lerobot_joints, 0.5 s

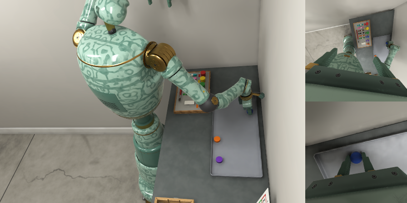R joints -1 38 -2 71 54 -79 82, 321 -534 20, 6 -15 -99, -92 -39 0, 33. L joints 135 2 -95 78 -87 118 -143, 345 -48 637, 0 0 -100, 0 -100 0, 110. Torso joints 521. Base. Camera -741 -918 1390, 48 51 -72, 53 -82 -23
{"right_j1.pos": -0.6, "right_j2.pos": 38.0, "right_j3.pos": -1.7, "right_j4.pos": 70.8, "right_j5.pos": 54.3, "right_j6.pos": -79.1, "right_j7.pos": 81.7, "right_grip.pos": 30, "left_j1.pos": 134.5, "left_j2.pos": 2.1, "left_j3.pos": -94.8, "left_j4.pos": 78.1, "left_j5.pos": -87.0, "left_j6.pos": 118.3, "left_j7.pos": -143.4, "left_grip.pos": 100, "t1.pos": 521.3, "forward.pos": 0.0, "left.pos": 0.0, "turn_left.pos": 0.0}

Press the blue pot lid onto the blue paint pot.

{"right_j1.pos": -2.8, "right_j2.pos": 39.1, "right_j3.pos": -0.3, "right_j4.pos": 76.8, "right_j5.pos": 56.4, "right_j6.pos": -84.0, "right_j7.pos": 85.6, "right_grip.pos": 21, "left_j1.pos": 134.5, "left_j2.pos": 2.2, "left_j3.pos": -94.8, "left_j4.pos": 78.2, "left_j5.pos": -87.0, "left_j6.pos": 118.3, "left_j7.pos": -143.4, "left_grip.pos": 100, "t1.pos": 521.3, "forward.pos": 0.0, "left.pos": 0.1, "turn_left.pos": 0.0}
